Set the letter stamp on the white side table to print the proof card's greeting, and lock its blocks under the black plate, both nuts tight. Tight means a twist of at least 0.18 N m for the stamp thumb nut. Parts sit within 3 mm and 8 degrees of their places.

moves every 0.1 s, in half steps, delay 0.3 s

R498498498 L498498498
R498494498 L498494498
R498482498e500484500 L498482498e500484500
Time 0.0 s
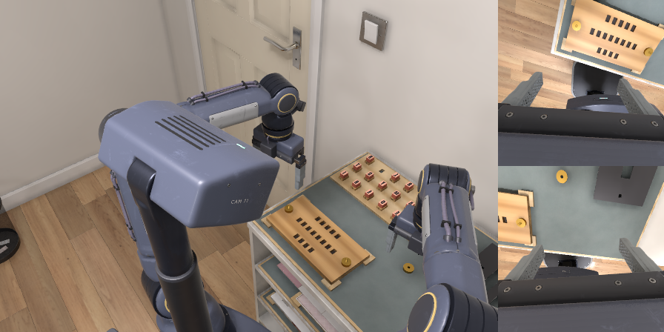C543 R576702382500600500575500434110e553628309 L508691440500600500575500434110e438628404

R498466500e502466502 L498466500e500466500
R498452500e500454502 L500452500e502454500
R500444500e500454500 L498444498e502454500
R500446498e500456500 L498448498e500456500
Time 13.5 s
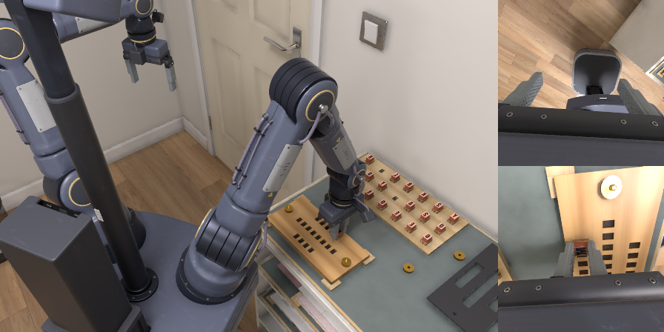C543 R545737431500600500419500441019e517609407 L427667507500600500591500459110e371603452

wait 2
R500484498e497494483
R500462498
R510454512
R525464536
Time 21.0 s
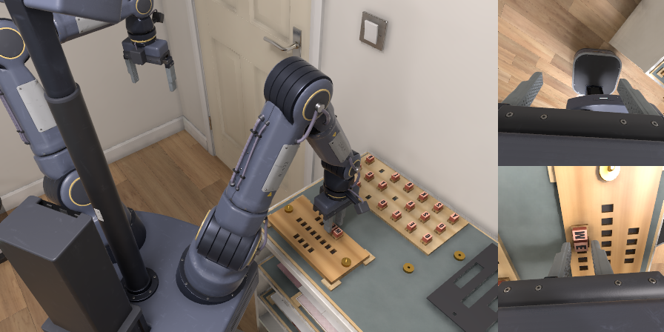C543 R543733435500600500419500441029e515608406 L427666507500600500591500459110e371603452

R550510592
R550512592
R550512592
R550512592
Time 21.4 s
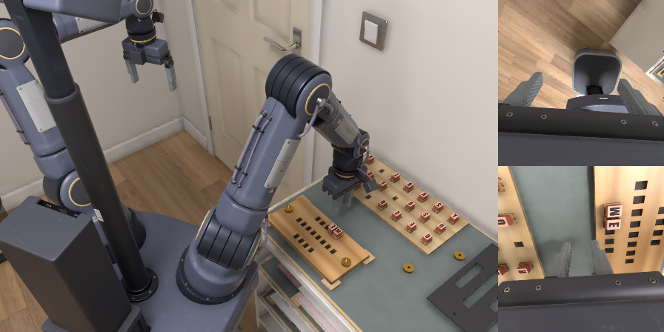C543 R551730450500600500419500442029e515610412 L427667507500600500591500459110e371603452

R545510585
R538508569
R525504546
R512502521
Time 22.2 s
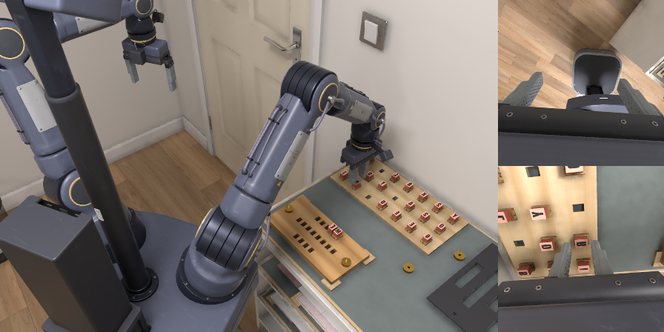C543 R565734478500600500419500442029e523626434 L427667507500600500591500459110e371603452

R496524497
R496528497
R498518500
R500510498
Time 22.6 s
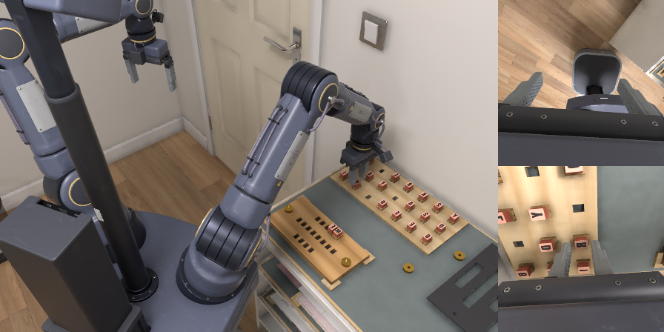C543 R565736477500600500419500441029e523626434 L426666507500600500591500459110e371603452

hold
hold
R498498500500500500471
hold
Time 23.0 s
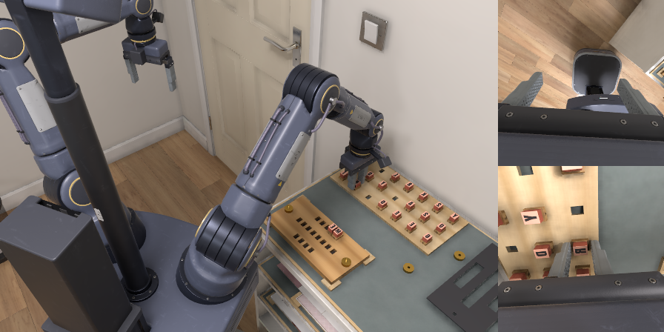C543 R565740477500600500419500441029e524628436 L427666507500600500591500459110e371603452

hold
hold
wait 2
R498492498
R498468498
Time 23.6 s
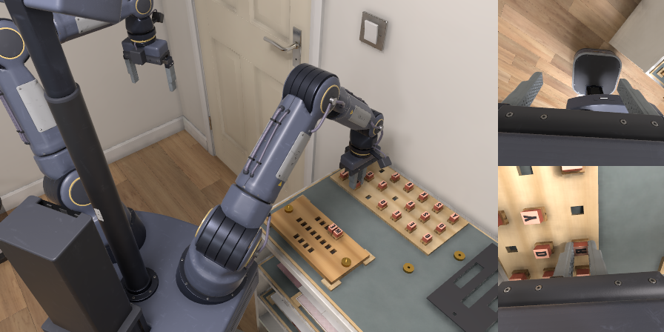C543 R565740477500600500419500441019e524629436 L427666507500600500591500459110e371603452

R495444493
R484438468e485456456
R470448438
R458470418
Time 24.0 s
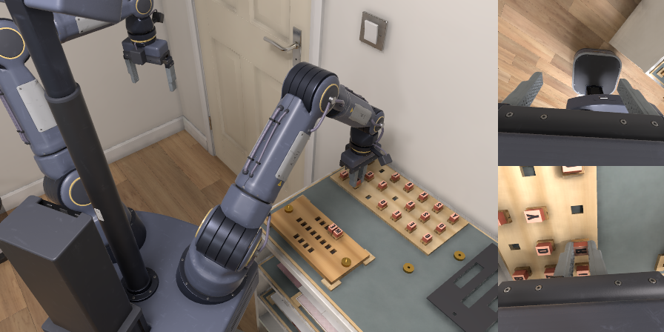C543 R565736477500600500419500441019e523627435 L427667507500600500591500459110e371603452

R452486410
R450494408
R446496409
R439498413
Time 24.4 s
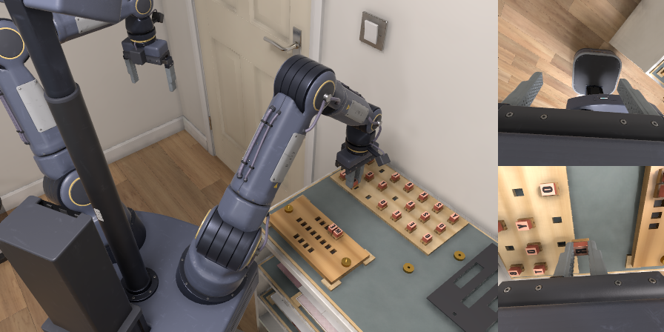C543 R560727467500600500419500441019e519617424 L426666507500600500591500459110e371603452

R431500420
R437510440
R451522459
R475534481
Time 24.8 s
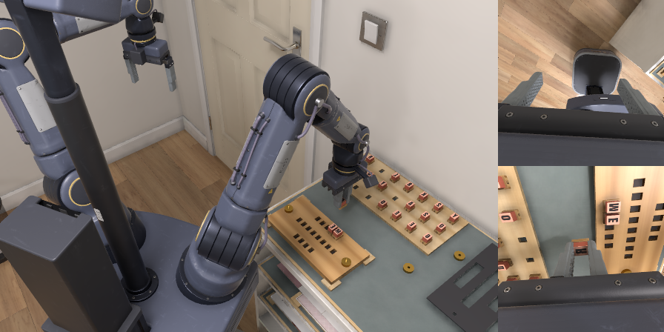C543 R547727446500600500419500441019e514609410 L427666507500600500591500459110e371603452

R493536492
R501524496
hold
hold
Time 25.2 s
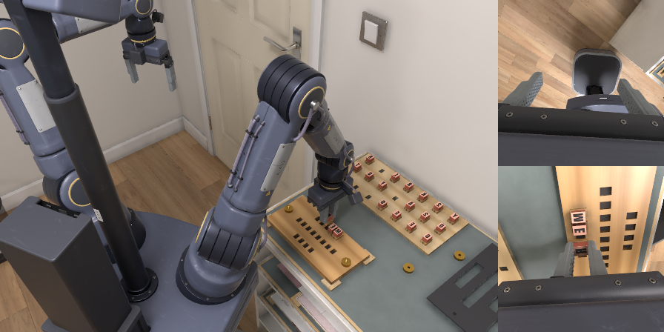C543 R539732439500600500419500441019e512607406 L426667507500600500591500459110e371603452

hold
R498504500
R498510500
R498514500
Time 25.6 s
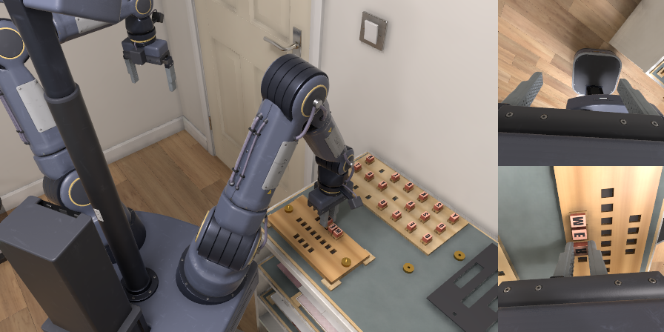C543 R539734439500600500419500441019e513608409 L426666507500600500591500459110e371603452

R500512498
R498508500
hold
hold
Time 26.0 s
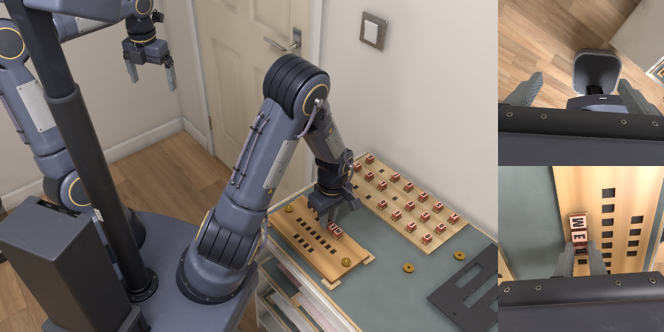C543 R539736439500600500419500441019e514609410 L427666507500600500591500459110e371603452

hold
R498498498500500500514
R498498498500500500510
hold
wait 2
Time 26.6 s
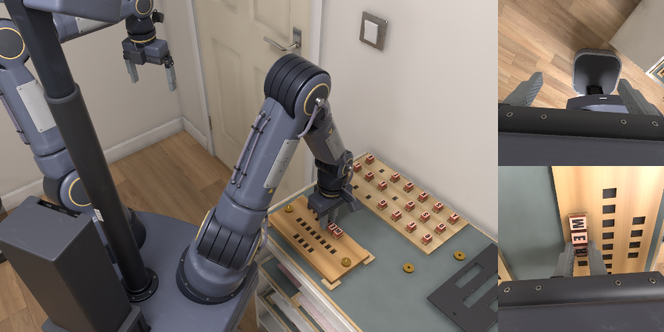C543 R539737439500600500419500441019e515609412 L427666507500600500591500459110e371603452

hold
R500486500
R500462500
R515452507
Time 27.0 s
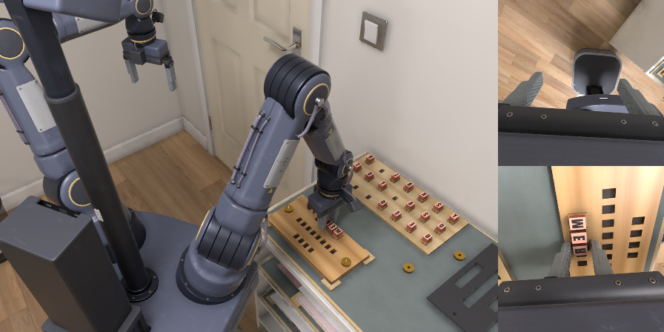C543 R539737439500600500419500441029e515609411 L427666507500600500591500459110e371603452

R543462521
R572482538
R586498547
R596506551
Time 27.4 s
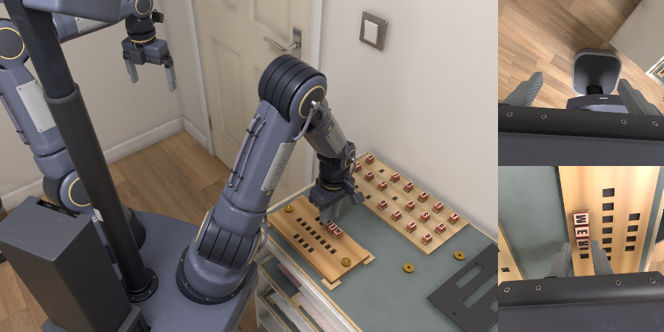C543 R541730440500600500419500441029e512607407 L426666507500600500591500459110e371603452

R594508548
R596508549
R596508551
R594508550
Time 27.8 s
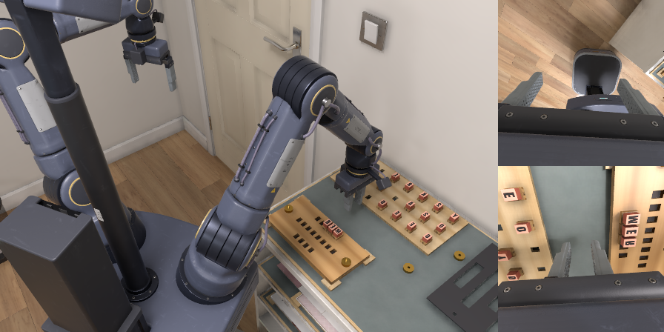C543 R559730450500600499419499441029e518612414 L427667507500600500591500459110e371603452

R594508550
R594508550
R594506550
R587506545
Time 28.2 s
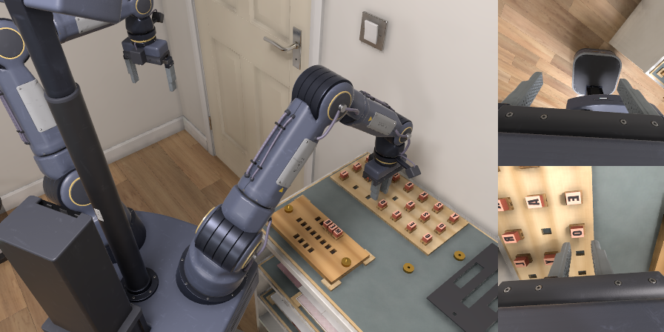C543 R579732461499600499419499441029e528623424 L427667507500600500591500459110e371603452

R572504538
R546502524
hold
R504498503
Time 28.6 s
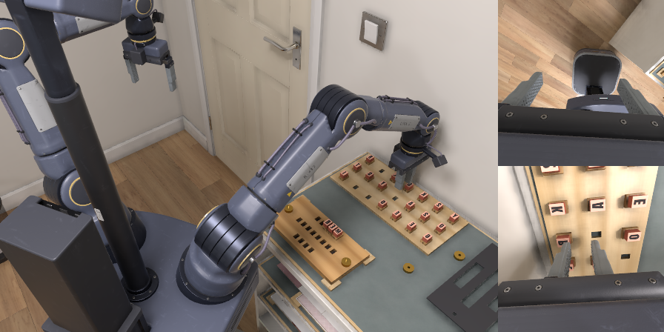C543 R598734471499600499419499442029e538639432 L427667507500600500591500459110e371603452

hold
hold
R498512498
R498524498
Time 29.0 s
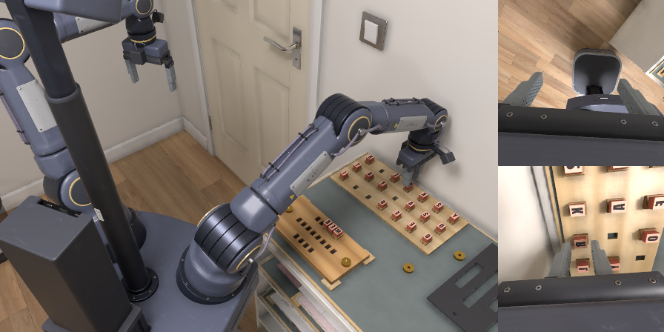C543 R602734473500600500419500441029e541646434 L427666507500600500591500459110e370603452

R498528500
R498520500
hold
R498500498
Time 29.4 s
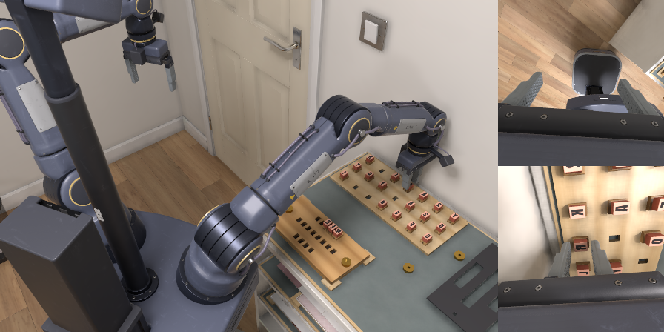C543 R602738473500600500419500441029e541647434 L427666507500600500591500459110e371603452

hold
R498498500500500498471
hold
hold
hold
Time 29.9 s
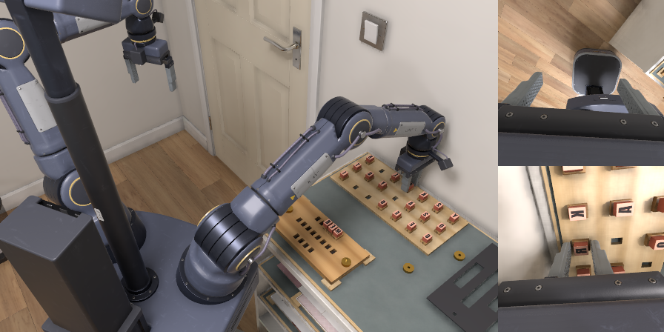C543 R602740473500600500419500441029e542649435 L427666507500600500591500459110e371603452

hold
hold
R498482498
R496452497
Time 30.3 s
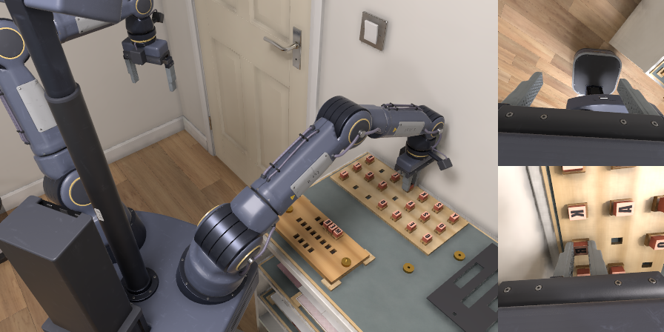C543 R602740473501600500419500441019e541648435 L427666507500600500591500459110e371603452

R477436491
R445444478
R417460468e456414466
R402478461e453416461
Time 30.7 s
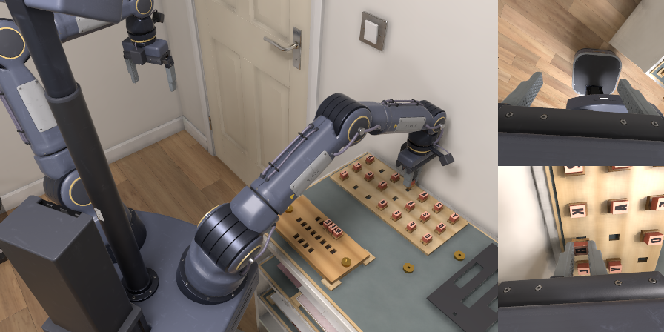C543 R602734473501600500419501442019e541646434 L427666507500600500591500459110e371603452

R398492458500500502500
R398498458
R397498458
R393496457
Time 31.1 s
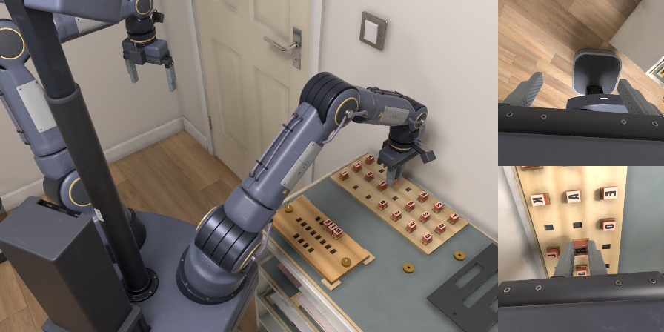C543 R585727466501600500419501441019e532629428 L427666507500600500591500459110e371603452

R395496457
R397498458
R397498454
R402498449
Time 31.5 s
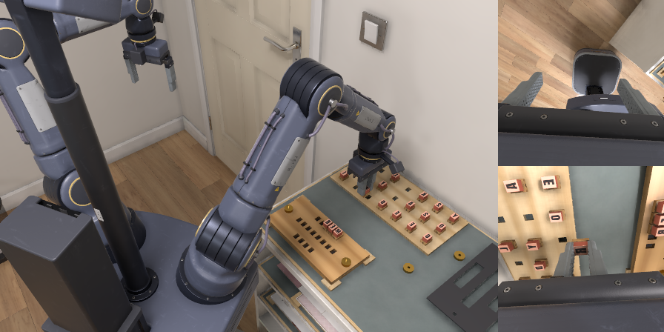C543 R564727458501600500419501441019e522616420 L426666507500600500591500459110e371603452

R415504449
R432518455
R459530471
R483536484
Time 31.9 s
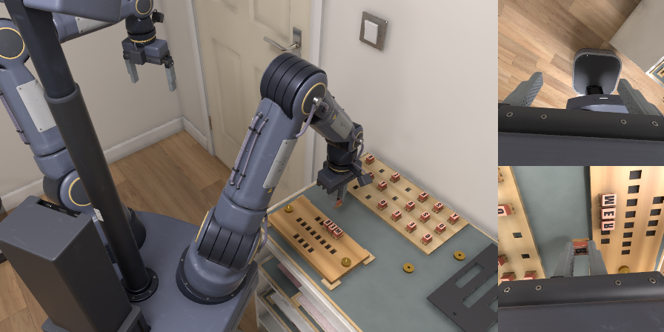C543 R544727448501600500419501441019e513608410 L427666507500600500591500459110e371603452

R497530493
R500516498
hold
hold
